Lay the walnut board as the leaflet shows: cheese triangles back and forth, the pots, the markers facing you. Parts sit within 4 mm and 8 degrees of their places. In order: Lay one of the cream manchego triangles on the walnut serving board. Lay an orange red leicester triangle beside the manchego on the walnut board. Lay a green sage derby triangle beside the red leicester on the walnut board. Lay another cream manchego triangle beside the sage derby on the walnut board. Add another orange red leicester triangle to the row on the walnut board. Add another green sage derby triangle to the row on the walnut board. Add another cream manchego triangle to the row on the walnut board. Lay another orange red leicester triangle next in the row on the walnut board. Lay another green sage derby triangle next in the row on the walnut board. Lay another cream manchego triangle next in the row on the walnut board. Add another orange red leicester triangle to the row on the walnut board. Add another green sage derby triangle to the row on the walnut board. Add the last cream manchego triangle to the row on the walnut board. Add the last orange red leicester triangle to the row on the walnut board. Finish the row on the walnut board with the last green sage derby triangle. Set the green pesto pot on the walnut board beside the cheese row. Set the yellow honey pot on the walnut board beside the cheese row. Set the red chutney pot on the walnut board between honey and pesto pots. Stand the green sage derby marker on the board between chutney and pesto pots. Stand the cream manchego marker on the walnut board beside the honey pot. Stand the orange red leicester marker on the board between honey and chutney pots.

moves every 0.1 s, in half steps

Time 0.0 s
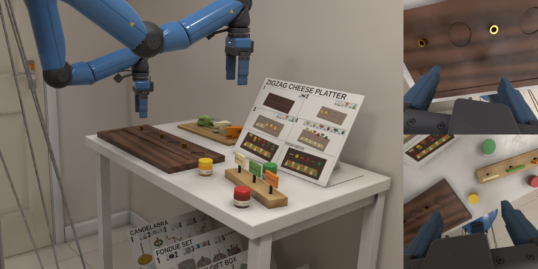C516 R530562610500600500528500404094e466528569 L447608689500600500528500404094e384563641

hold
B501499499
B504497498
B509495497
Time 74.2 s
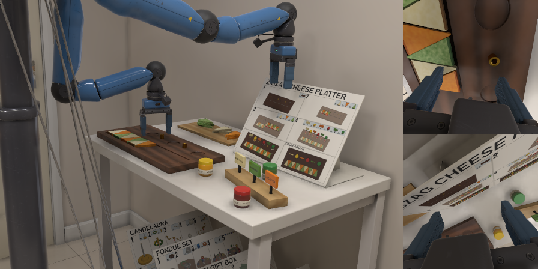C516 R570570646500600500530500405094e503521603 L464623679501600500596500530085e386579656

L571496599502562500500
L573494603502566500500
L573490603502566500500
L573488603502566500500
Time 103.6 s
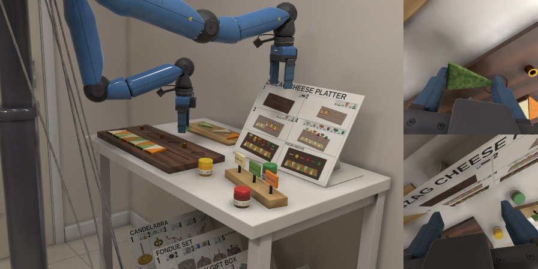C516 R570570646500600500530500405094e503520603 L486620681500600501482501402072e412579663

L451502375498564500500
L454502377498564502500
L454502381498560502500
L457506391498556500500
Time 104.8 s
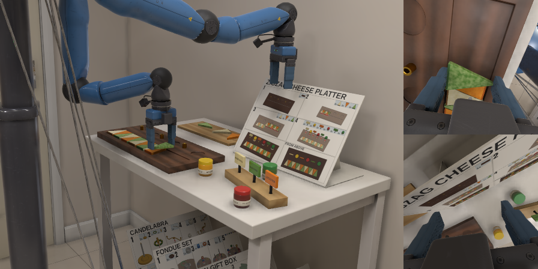C516 R570570646500600500530500405094e503521603 L470624640500600500420500440072e394579661

hold
L498508500500500502500
L498516500
L498518500
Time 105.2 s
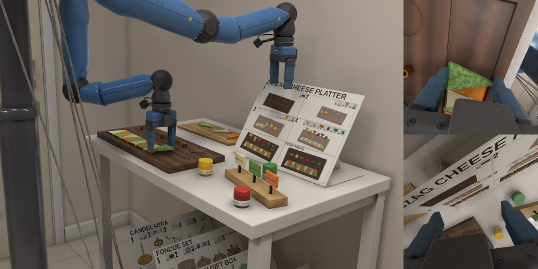C516 R570570646500600500530500405094e503521603 L470626640500600500420500440072e394579661

L498518502
L498514502
L500510502
L500506502
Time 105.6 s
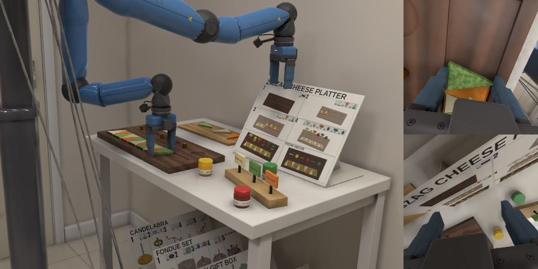C516 R570570646500600500530500405094e503521603 L470629640500600500420500440072e393579661

L500502502500500500513
L498500502
hold
L500500500
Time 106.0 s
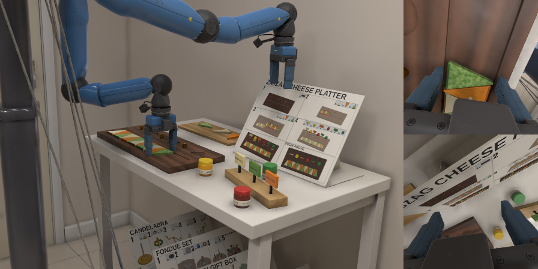C516 R570570646500600500530500405094e503521603 L469629640500600500420500440085e393579661

hold
L500494500
L502486502
L509472513
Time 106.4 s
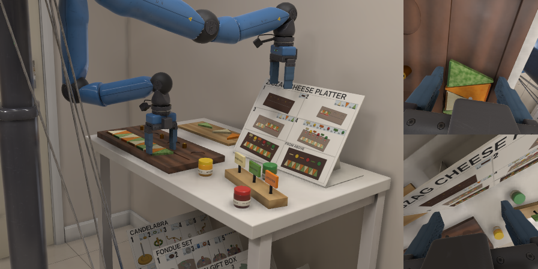C516 R570570646500600500530500405094e503521603 L470627641499600500420500440085e393579661

L518462529
L534466552
L551478575
L564490594
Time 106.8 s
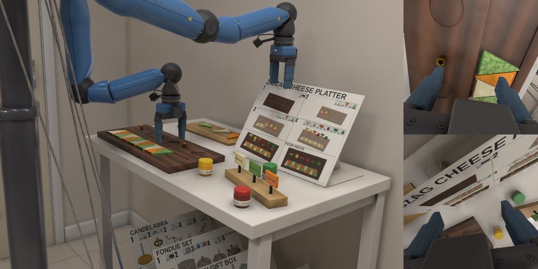C516 R570570646500600500530500405094e503521603 L479621654500600500420499440085e400580660

L573498607
L576502613
L576502615502502500500
L576500615
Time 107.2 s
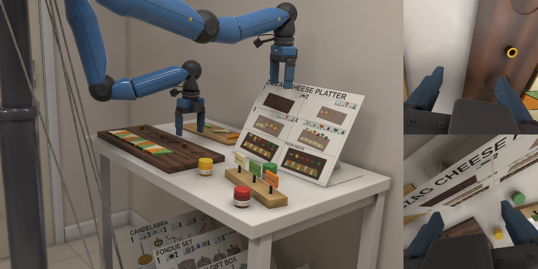C516 R570570646500600500530500405094e503521603 L495621679499600499420499440085e417578663

L578498615
L578498615
L578500615
L574500609
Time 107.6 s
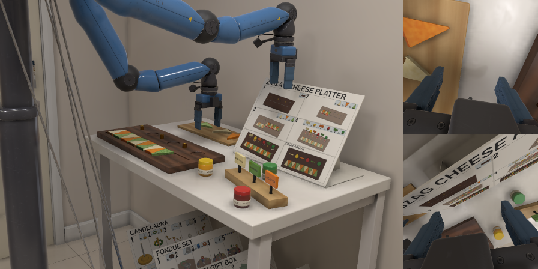C516 R570570646500600500530500405094e503521603 L512622704499600499420499440085e436570674

L569498602502502498500
L558498582
L542498561
L525498536
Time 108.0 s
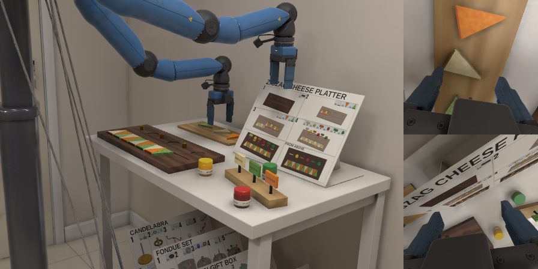C516 R570570646500600500530500405094e503521603 L523621721499600500419499441085e451559685

L511498515
hold
hold
L500500500
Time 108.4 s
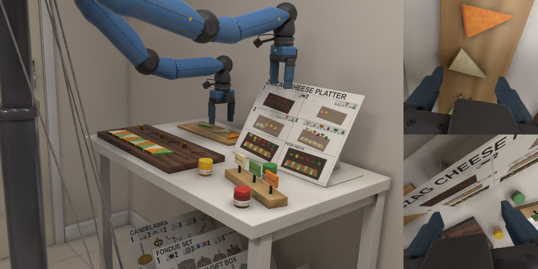C516 R570570646500600500530500405094e503521603 L524621722500600500419500441085e453557686

hold
L500500500500502500500
L500506500500510500500
L500514500500520500500
L502522500500538500500
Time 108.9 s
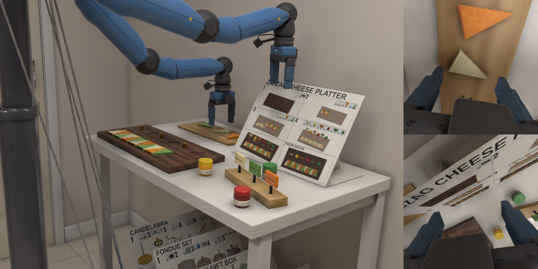C516 R570570646500600500530500405094e503521603 L524623722500600500415500448085e453556687

L500528498500550500500
L500528498500542500500
L500526500500528500500
L500520500500514500500
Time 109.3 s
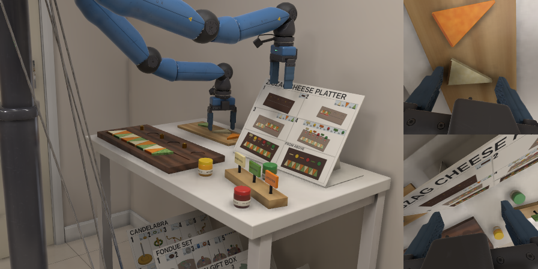C516 R570570646500600500530500405094e503521603 L525629721499600500403499476085e454555687

L500514500
L500508500
L500504500500500498486
hold
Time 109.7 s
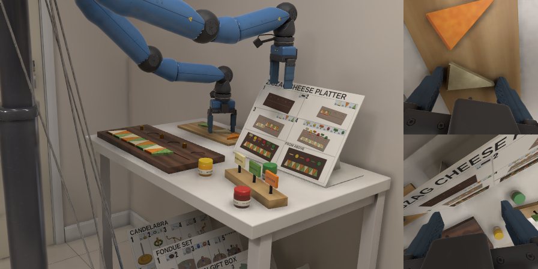C516 R570570646500600500530500405094e503521603 L525632722500600500403500478085e455555687

hold
hold
hold
hold
hold
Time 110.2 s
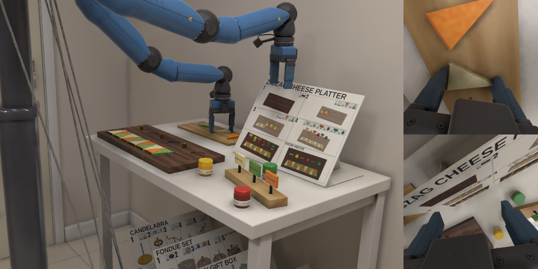C516 R570570646500600500530500405094e503521603 L525632722500600500403500478072e455555687

L500494500
L498484498500498500500
L496466494500494500500
L493454488500486500500
